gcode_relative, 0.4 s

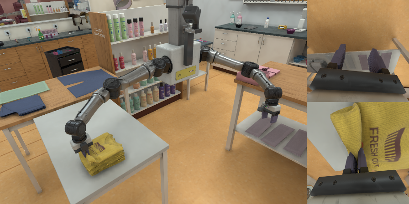R 253 -874 95, 0 6 -100, -5 100 6, 6. L 678 162 84, 13 -5 -99, -94 31 -14, 57. Base. Camera 1090 -984 831, -72 48 -51, 58 81 -5

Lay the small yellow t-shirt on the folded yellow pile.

T1 G91 G1 X0.0 Y0.0 Z-0.1 A0.2 B0.0 C0.0 S21.0
